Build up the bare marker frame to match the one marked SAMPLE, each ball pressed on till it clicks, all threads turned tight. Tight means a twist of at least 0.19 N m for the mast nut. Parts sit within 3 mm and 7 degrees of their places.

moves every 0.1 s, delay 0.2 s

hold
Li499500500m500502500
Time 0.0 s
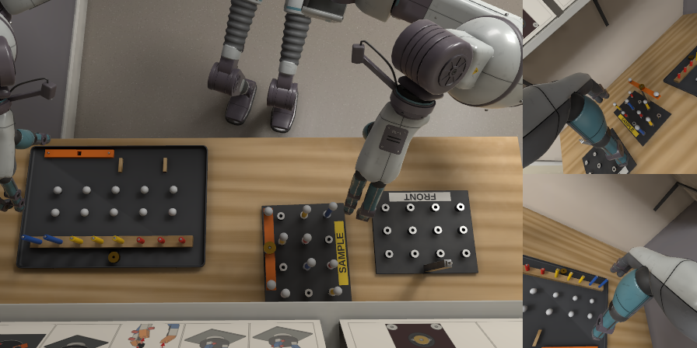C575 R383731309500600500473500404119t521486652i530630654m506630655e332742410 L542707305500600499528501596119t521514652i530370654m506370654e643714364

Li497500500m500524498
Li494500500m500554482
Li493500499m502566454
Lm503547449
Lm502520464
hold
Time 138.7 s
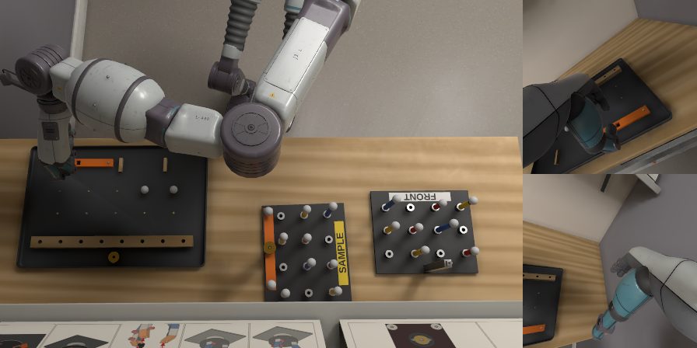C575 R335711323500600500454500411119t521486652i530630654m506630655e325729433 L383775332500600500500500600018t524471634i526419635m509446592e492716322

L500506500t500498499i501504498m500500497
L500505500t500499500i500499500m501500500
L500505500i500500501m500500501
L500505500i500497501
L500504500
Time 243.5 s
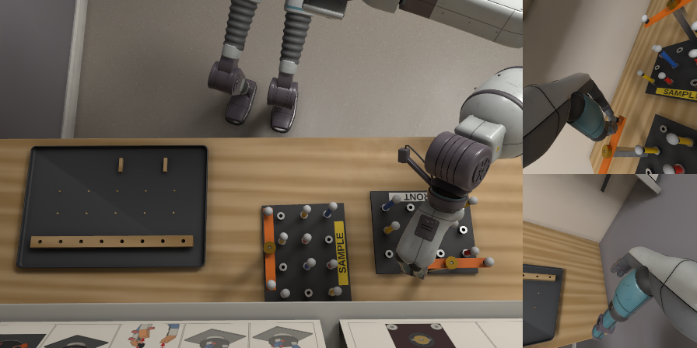C575 R335711323500600500454500411119t521486652i530630654m506630655e325728433 L576743269530591470553510584004t522459653i524426655m509444579e654723384

L500504500
hold
hold
hold
hold
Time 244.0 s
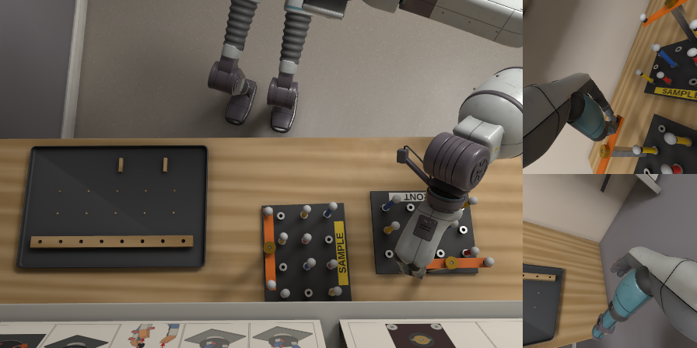C575 R335711323500600500454500411119t521486652i530630654m506630655e325728433 L576745269530591470553510584004t522459653i524426655m509444579e654723384

L500504500t501490497i501511497
L500508500t502483495i503517494m500500501
L500510500t502482494i503519493
L501511499t504482494i504520493
Lm500500499
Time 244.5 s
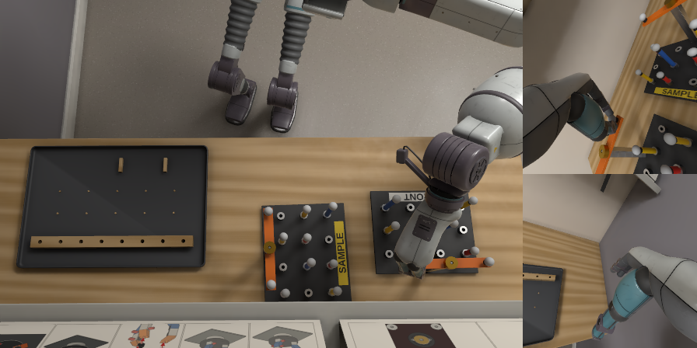C575 R335711323500600500454500411119t521486652i530630654m506630655e325728433 L576745269530591470553511584003t521458652i524426655m509444579e654724385

Li503520493
Lt503483495
hold
hold
L501505499
L501501499
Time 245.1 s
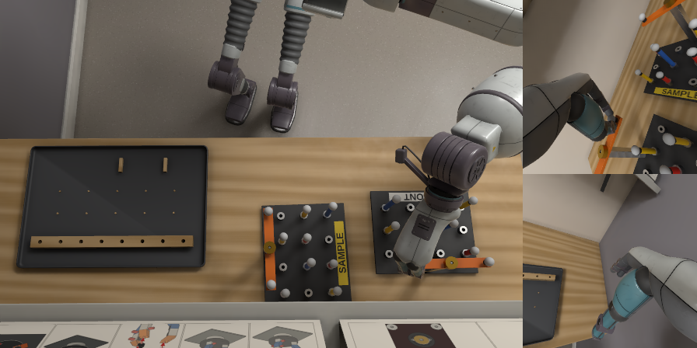C575 R335711323500600499454500411119t521486652i530630654m506630655e325728433 L575745269530590469553511584002t520457652i524426655m509444578e654724385

L501498499
L501497499
L501497500
L501497500t502481494
hold
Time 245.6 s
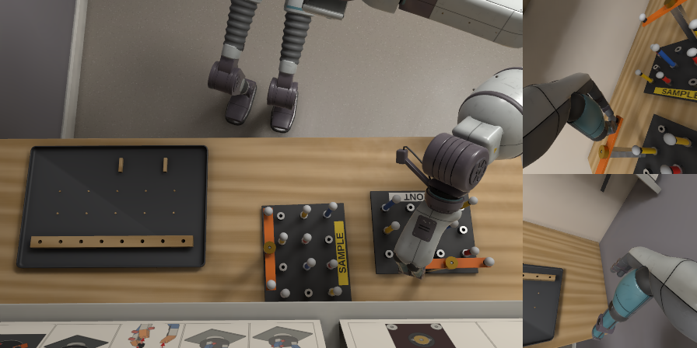C575 R335711323500600500454500411119t521486652i530630654m506630655e325728433 L575745269530591470553510584003t521458653i524427655m509444578e654724384

hold
L501499500t501490497i502510497
L501501500t500501500i500501500
Li500499500
Lt500501500
Lt500501500i500500499
L501499499t500499500i500501500
L500490500t500503500i499498500
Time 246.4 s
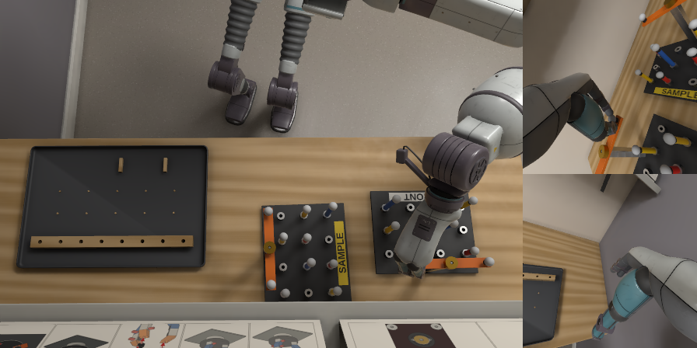C575 R335711323500600500454500411119t521486652i530630654m506630655e325728433 L576745269530591470553510584005t521459653i524424655m509444578e654724384

L500478501t501508500i499493500m500500502
L498466503t500511500i498489499m500502509e497491494
Re500501498 L496460508t500510501i499490500m500501506e496489493
L491459519m500501509
L486466530m499500507
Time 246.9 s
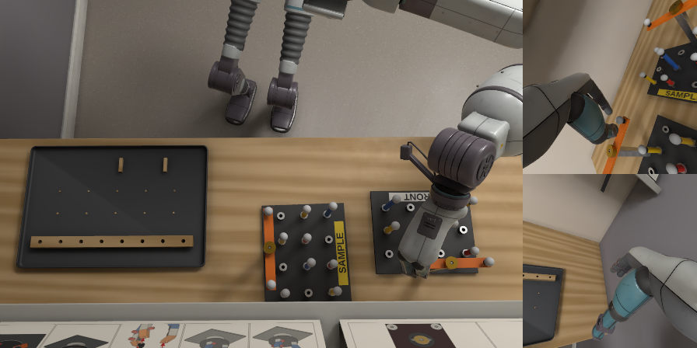C575 R335711323500600500454500411119t521486652i530630654m506630655e325728433 L576738269530591470553510584015t521467653i523418655m509445581e654722383

L482476539
L480486544
L481495544m500500502
L482501540
L486507530
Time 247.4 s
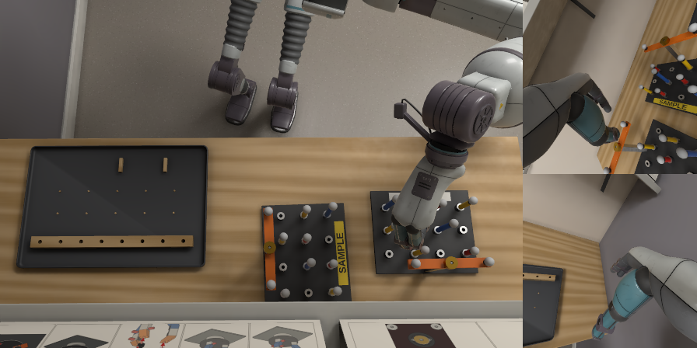C575 R335711323500600500454500411119t521486652i530630654m506630655e325728433 L569722285530590469553511584024t521473654i522412655m508446592e654719383

L491511519
L496509509
hold
hold
hold
